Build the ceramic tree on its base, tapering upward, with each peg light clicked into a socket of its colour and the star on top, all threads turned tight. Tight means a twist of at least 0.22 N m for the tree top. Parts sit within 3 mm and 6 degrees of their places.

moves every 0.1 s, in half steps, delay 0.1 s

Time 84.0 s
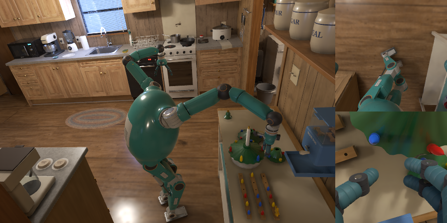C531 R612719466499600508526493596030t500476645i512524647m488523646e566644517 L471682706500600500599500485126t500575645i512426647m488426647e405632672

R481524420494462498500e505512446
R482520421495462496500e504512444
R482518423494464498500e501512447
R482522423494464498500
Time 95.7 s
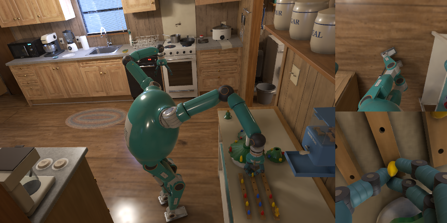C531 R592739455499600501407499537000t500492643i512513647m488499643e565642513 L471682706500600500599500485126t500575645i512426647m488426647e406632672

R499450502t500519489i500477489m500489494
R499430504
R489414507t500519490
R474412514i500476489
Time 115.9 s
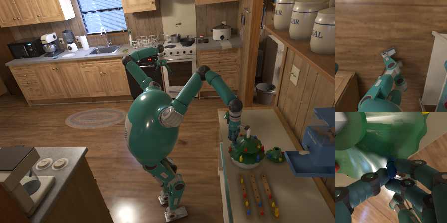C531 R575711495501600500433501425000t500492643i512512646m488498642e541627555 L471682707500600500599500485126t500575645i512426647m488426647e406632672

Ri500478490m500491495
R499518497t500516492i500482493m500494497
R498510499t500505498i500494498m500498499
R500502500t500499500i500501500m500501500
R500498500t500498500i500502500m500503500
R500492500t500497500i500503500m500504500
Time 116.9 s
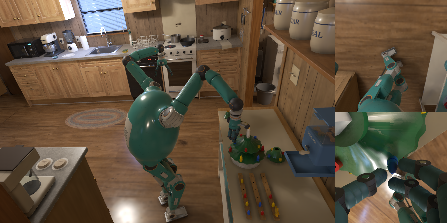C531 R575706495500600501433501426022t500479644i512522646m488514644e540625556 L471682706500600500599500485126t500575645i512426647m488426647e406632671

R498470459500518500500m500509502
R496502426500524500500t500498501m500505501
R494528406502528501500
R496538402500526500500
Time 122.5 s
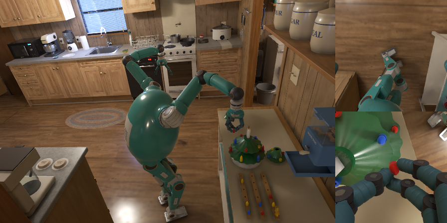C531 R581698505499600500412499547000t500494644i512514646m488499643e542641567 L471682706500600500599500485126t500575645i512426647m488426647e406632672

R550510527500510500500
R527514512501504498500
R509512503501502498500
hold
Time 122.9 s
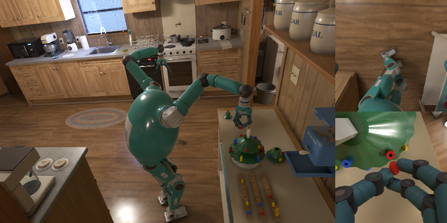C531 R591700510499600500415499552000t500494644i512514646m488499643e544645567 L471682706500600500599500485126t500575645i512426647m488426647e406632672

Rt500519489i500475488
hold
hold
R502508501499500504500
R504516501495500507500
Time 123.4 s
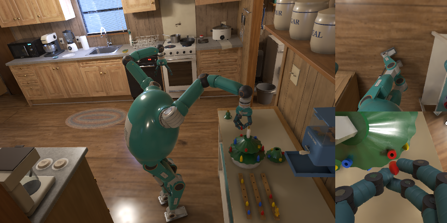C531 R591701510497600499415498552000t500494644i512514646m488499643e544645567 L471682706500600500599500485126t500575645i512426647m488426647e406632672

R504530500492500510500
R504538500492500510500
R502536501
R500528500
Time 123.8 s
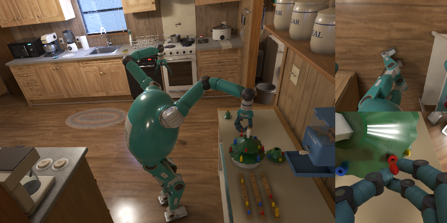C531 R591708510492600495415496553000t500494644i512514646m488499643e546651567 L472682706500600500599500485126t500575645i512426647m488426647e406632672

R500522500
R500524500t500518490i500475487
R500526500
R500526500
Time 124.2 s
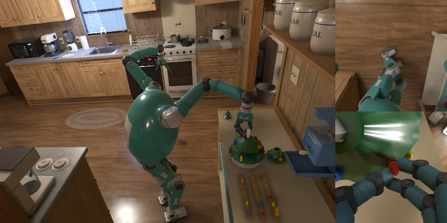C531 R591711509493600495415496553000t500494644i512514646m488499643e546653568 L471682706500600500599500485126t500575645i512426647m488426647e405632672

R500524500
Rt500521487i500479492
hold
hold
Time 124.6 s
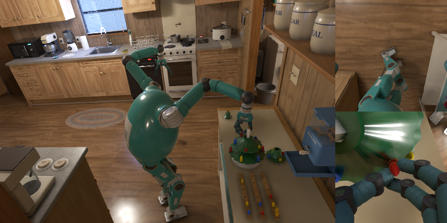C531 R591712509493600495415497553000t500495643i512515646m488499643e547653568 L471682707500600500599500485126t500575645i512426647m488426647e406632672

R500512500t500516492i500483494m500492496
R500502500t500505498i500494499m500497499e499490497
R500498500t500499500i500501500m500501500
R500494500t500498500i500502500m500502500
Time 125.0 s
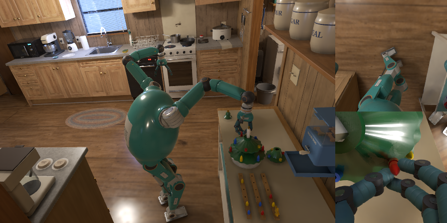C531 R591711509492600495415496553000t500493644i512517646m488501643e546652567 L471682706500600500599500485126t500575645i512426647m488426647e406632672

R500488500t500497500i500503500m500503500
R500480500t500497500i500504500m500504500
R500466500500504500500t500487501i500511500m500518502
R503452499501512498500t500486501i500508500m500519502
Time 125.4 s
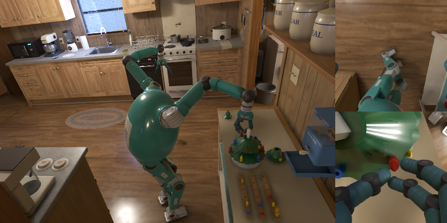C531 R592706509492600495416496554009t500488644i512522646m488507644e546649567 L471682706500600500599500485126t500575645i512426647m488426647e405632672

R512456492501522496500t500488501i500503500m500516502
R524468481501530496500t500494501i500498500m500508502
R538484473501536496500m500504501
R546494468500538496500
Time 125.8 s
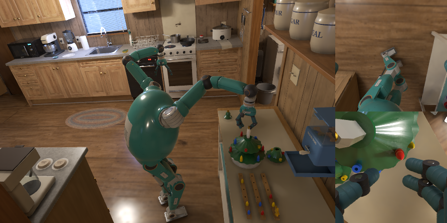C531 R598699505494600498431498572030t500476645i512524646m488522646e549647562 L471682706500600500599500485126t500575645i512426647m488426647e405632672

R548502462500536496500t500499500
R549504454502536494500
R544508444502536494500
R536514432502534494500
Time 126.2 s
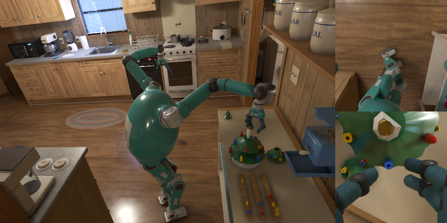C531 R607700497497600499450499587031t500476645i512523646m488523646e558649550 L471682706500600500599500485126t500575645i512426647m488426647e405632672

R524520417501530496500
R512524404501526496500
R495530400501516498500e525508433
R479532402501508498500e519504439
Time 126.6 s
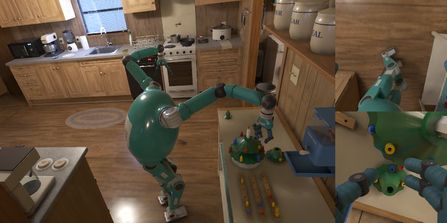C531 R610705477499600501467499594031t500475645i512523646m488523646e565651535 L472682706500600500599500485126t500575645i512426647m488426647e405632672

R469534405
R465534406
R465534406
R467534406
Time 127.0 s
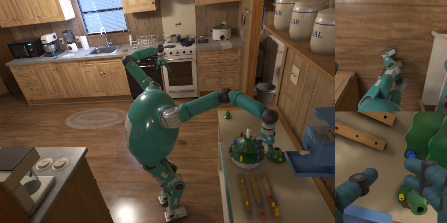C531 R603712456499600501469499595031t500475645i512523646m488523646e568653521 L471682706500600500599500485126t500575645i512426647m488426647e405632672

R467534405
R467534405
R467532406
R467532406
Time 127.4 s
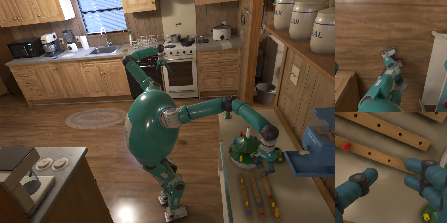C531 R595720433499600501468498595031t500475645i512523646m488523646e569658504 L471682706500600500599500485126t500575645i512426647m488426647e405632672

R467534406498500499500
R466534408
R469534418
R473534428
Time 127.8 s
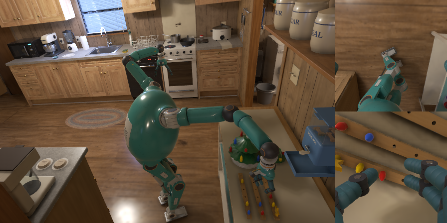C531 R588728414499600501468499595031t500475645i512523646m488523646e566663486 L471682706500600500599500485126t500575645i512426647m488426647e406632672

R486532456
R494528483
R499516497
hold
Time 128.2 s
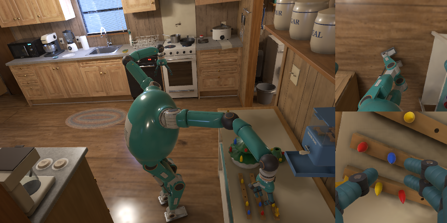C531 R587732410500600501468499595031t500475645i512523646m488523646e564667480 L471682706500600500599500485126t500575645i512426647m488426647e406632672

hold
hold
R500516500t500504500i500497500m500496500
R500530500t500505500i500496500
R500532500i500496500m500496500
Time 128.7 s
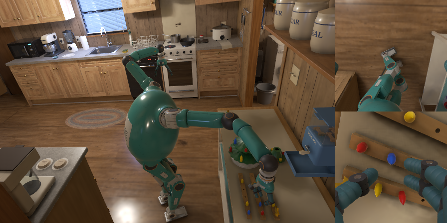C531 R587735410500600501468499595026t500478645i512521646m488521646e565668480 L471682706500600500599500485126t500575645i512426647m488426647e406632672

R500528500t500505500i500496500m500496500
R500520500t500505500i500496500m500496500
R500512500t500505500i500496500m500496500
Rt500505500i500496500m500496500
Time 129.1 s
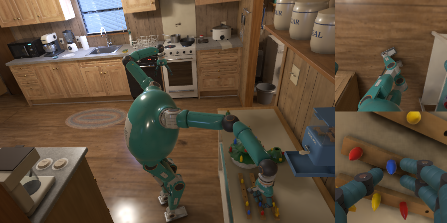C531 R587740410500600501468499595017t500483645i512517646m488517646e565671480 L471682706500600500599500485126t500575645i512426647m488426647e406632672

R501500498t500505500i500496500m500496500
Rt500505500i500496500m500496500
R499500497t500505500i500496500m500495500
R501500498t500499500i500501500m500495500
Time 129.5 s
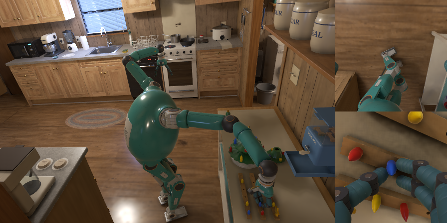C531 R587740410500600501468499595006t500489646i512514647m488511646e565671480 L471682706500600500599500485126t500575645i512426647m488426647e406632672

R501500498t500499500i500501500m500495500
Rm500495500
R501498498t500501500i500499500m500500499
R500488500t500510496i500492497m500494497
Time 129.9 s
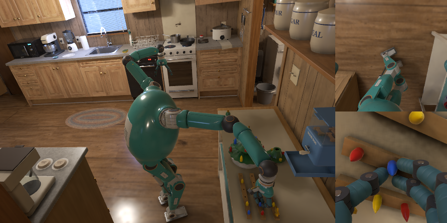C531 R587740410500600501468499595005t500488646i512515647m488507647e565671479 L471682706500600500599500485126t500575645i512426647m488426647e406632672

R501472503t500518491i500486494m500489494
R503450514500504500500t500514493i500488495m500491496
R507434528500510500500t500511495i500486495
R513438556500514500500i500485494
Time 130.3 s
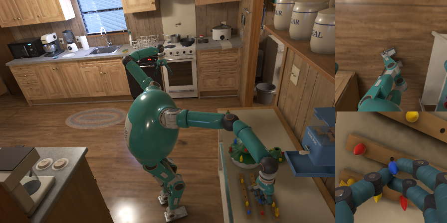C531 R588730412500600501472499596000t500493644i512514647m488501643e565665483 L471682706500600500599500485126t500575645i512426647m488426647e406632672

R522452585500514500500t500511495m500495498
R527462600500516500500t500513493i500484493m500494497
R526464602502516501500t500515492i500482492m500492496
R526466602501516503500t500517491i500481492m500491496
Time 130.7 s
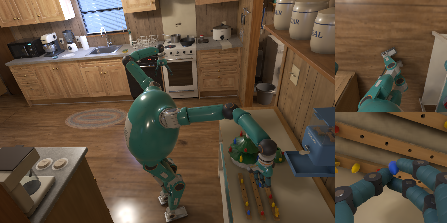C531 R593721432500600500483500599000t500493644i512514647m488500643e569659503 L472682707500600500599500485126t500575645i512426647m488426647e406632672

R524466601501516503500i500480491
R526466602500516500500i500479491m500491496
R525466599502516501500t500518490m500491495e488476583
R527466600502516501500i500478490m500490495
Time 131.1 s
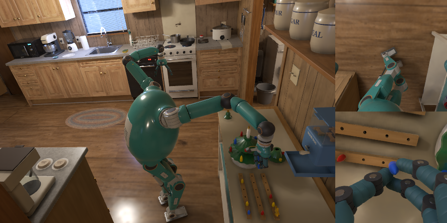C531 R598713454500600500495500600000t500494644i512514647m488499643e569654522 L471682706500600500599500485126t500575645i512426647m488426647e406632672

R525466599502516501500
R526468602500516500500t500519489m500490494
R527466600500516500500i500477489m500490494
R526466602502516501500
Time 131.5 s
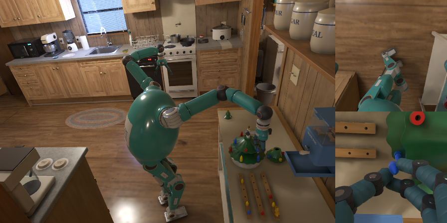C531 R603707473500600500506500600000t500494644i512514647m488499643e564652539 L471682706500600500599500485126t500575645i512426647m488426647e406632672

R525466599502514501500
R523470592502514501500
R521476580500512500500
R516490555500508500500
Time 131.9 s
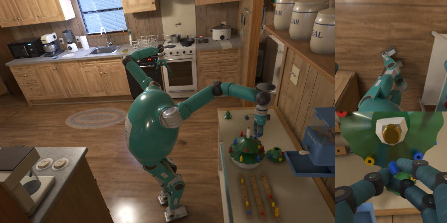C531 R608700494499600500517500599000t500494644i512514647m488499643e559651550 L471682706500600500599500485126t500575645i512426647m488426647e406632672

R508504531502506501500
R502510511
hold
hold
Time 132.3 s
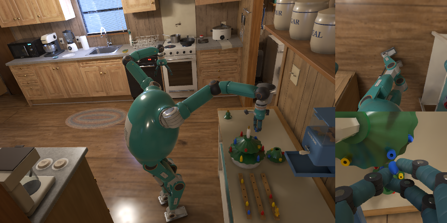C531 R609700500499600501520499598000t500494644i512514647m488499643e558652552 L471682706500600500599500485126t500575645i512426647m488426647e406632672

Ri500476488m500490494
hold
R503504499501500503500
R503510499504500506500
R502518494511498511500
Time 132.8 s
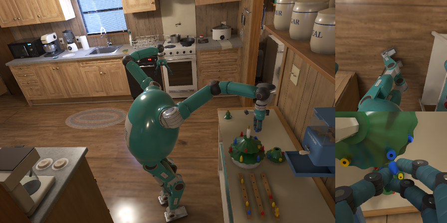C531 R609701500498600502520499598000t500494644i512514646m488499643e559653551 L471682706500600500599500485126t500575645i512426647m488426647e406632672

R502524494515498512500
R502530494510500508500
R501532498505500504500
R500528500
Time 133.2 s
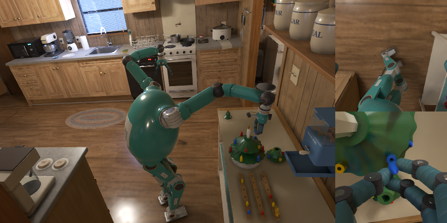C531 R610706499491599509520493598000t500494644i512514646m488499643e562655546 L471682706500600500599500485126t500575645i512426647m488426647e406632672

R500522500
R500522500
R500524500
R500526500
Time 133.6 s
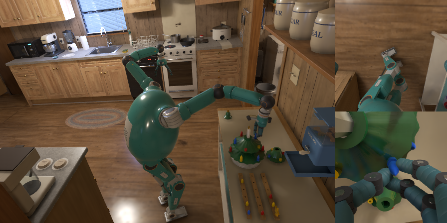C531 R609710499491599510520492598000t500494644i512514646m488499643e563657546 L471682707500600500599500485126t500575645i512426647m488426647e405632672

R502526501
R502524501
R502522501499500502500t500521488i500478491
hold
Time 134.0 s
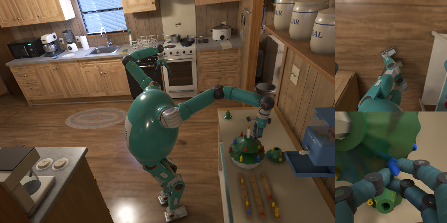C531 R609711499491599510520492598000t500495643i512514646m488499643e563657546 L471682707500600500599500485126t500575645i512426647m488426647e406632672

R502522501
R502520501t500516492i500483494m500492496
R502512501t500505498i500494499m500497499
R502504501t500499500i500501500m500501500e497492503
R500498500t500498500i500502500m500502500
